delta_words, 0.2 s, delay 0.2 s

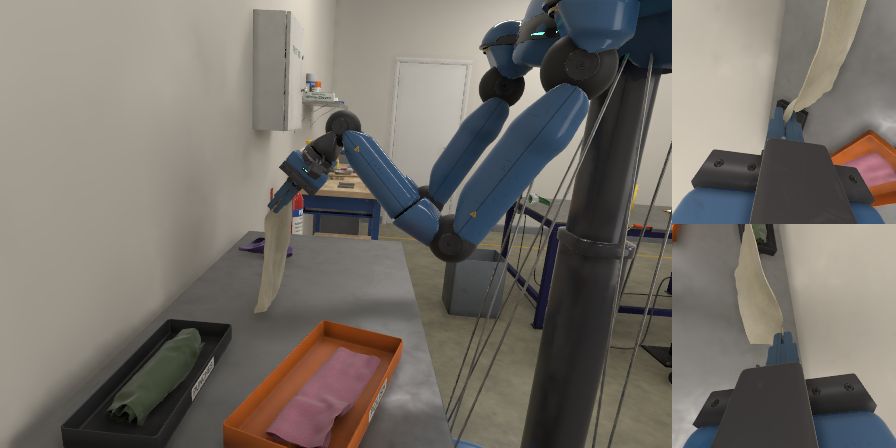R -99 185 1170, -58 67 -46, -78 -63 6, 2. L -123 197 923, -62 78 5, 78 63 -6, 5. Base. Camera 469, 1 24 97, 100 -5 0

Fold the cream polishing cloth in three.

R right 34 down 40 near 3 tipaway 0 close 1 L right 30 down 39 near 2 tipright 1 close 5 B500500500
